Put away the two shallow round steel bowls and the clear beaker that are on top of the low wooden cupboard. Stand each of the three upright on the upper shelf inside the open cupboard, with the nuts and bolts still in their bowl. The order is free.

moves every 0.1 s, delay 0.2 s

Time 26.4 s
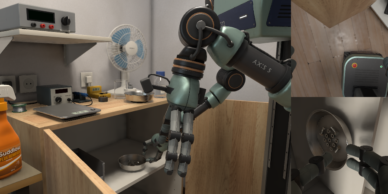C509 R505614533448575540559566454020t500481645i512518646m488518646e596519511 L510544364479598498492500600126t500575645i512426647m488426647e594521358

R519451494501518501500
R519451495500519500500
R519453496500519500500
R520452497500519500500
R520451498499519500500
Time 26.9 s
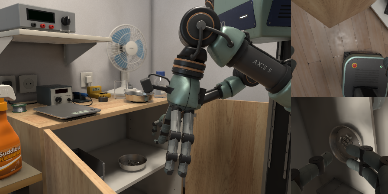C509 R515588530462574555541567438020t500481645i512518646m488518646e610514505 L510544364479598498492500600126t500575645i512426647m488426647e594521358

R519451499499518499500
R516453500499517499500
R513457501500515500500
R508463503501513500500
R505470504501510499500
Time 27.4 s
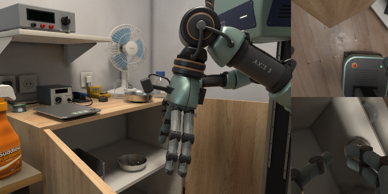C509 R524566530479576562523565428020t500481645i512518646m488518646e614512501 L510544364479598498492500600126t500575645i512426647m488426647e594521358

R502478504501507499500
R501485504500505500500
R500491502
hold
hold
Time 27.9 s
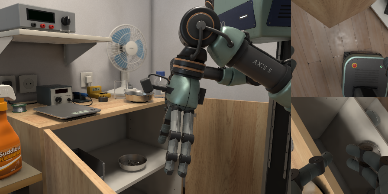C509 R526553531489576564513565425020t500481645i512518646m488518646e612514502 L510544364479598498492500600126t500575645i512426647m488426647e594521358

hold
hold
hold
R500500501
hold
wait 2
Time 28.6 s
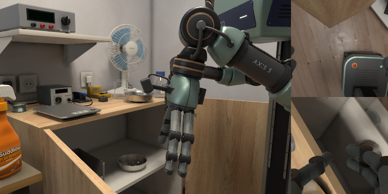C509 R526553531489576564512565425020t500481645i512518646m488518646e611514503 L510544364479598498492500600126t500575645i512426647m488426647e594521358

R500498500 L501497500
R500492500e499492498 L501491500e499492500
R501483500e500483499 L500483500e499483500
R501476500e500478499 L500476500e498478499
R501474501e499479500 L501474500e497479498
